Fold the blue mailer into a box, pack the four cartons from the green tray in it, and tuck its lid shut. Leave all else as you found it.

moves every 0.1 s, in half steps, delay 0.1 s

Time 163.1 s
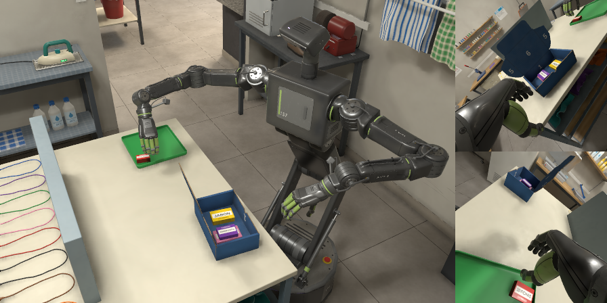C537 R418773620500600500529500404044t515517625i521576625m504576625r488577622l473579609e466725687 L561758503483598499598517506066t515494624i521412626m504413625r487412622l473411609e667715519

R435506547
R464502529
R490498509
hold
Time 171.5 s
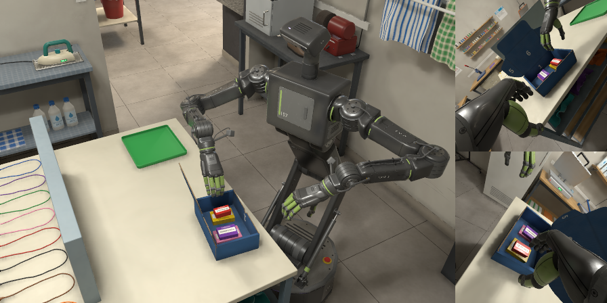C537 R488767557500600496530496405066t515507624i521587626m504588625r488588622l473587610e463738650 L561758503483598499598517505066t515494624i521412626m504413625r487412622l473411609e667715519

R458494597496508498500e494474613
R455490597496510498500
R451484595493514498500l499504499
R444476588490518498500
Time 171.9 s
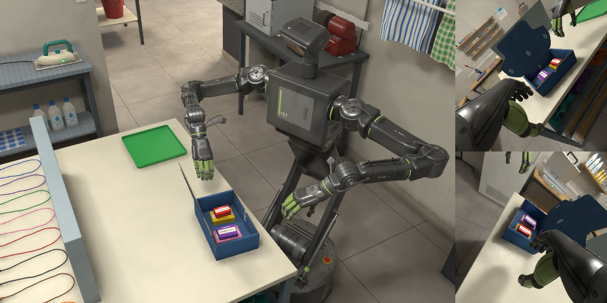C537 R479766575501600492523492403066t515506624i521587626m504588625r488588622l473586610e464731676 L561758503483598499598517506066t515494624i521412626m504413625r487412622l473411609e667715519

R437468580490522498500
R441466569490522498500
R450468552490518498500
R467478532493512498500
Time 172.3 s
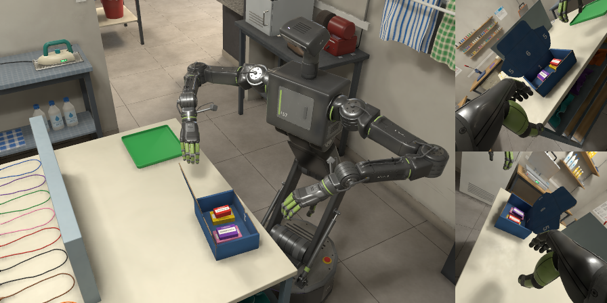C537 R467759590501599484507484402066t515506624i521587626m504588625r488588622l473590609e470719696 L561758503483598499598517506066t515494624i521412626m504413625r487412622l473411609e667715519

R486490515
R498498504500502500500
hold
R503498500
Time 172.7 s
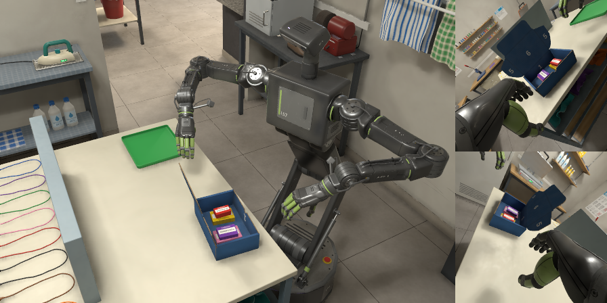C537 R465758591501598483504483402066t515506624i521587626m504588625r488588622l472590609e471717698 L561758503483598499598517506066t515494624i521412626m504413625r487412622l473411609e667715519

hold
B501502497
B503510489
B506521478
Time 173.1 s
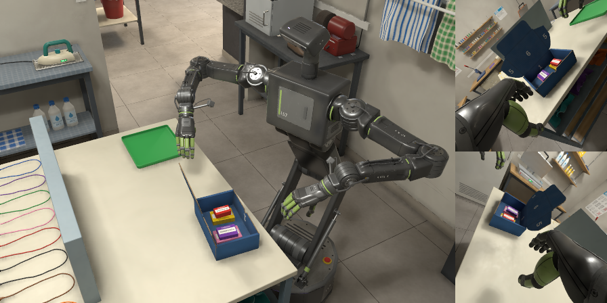C537 R465758592501598482503482402066t515506624i521587626m504588625r488588622l472590609e473717698 L560758503483599499598517504066t515494624i521412626m504413625r487412622l473411609e666715516

B510533467
B513542458
B516550450
B518554444
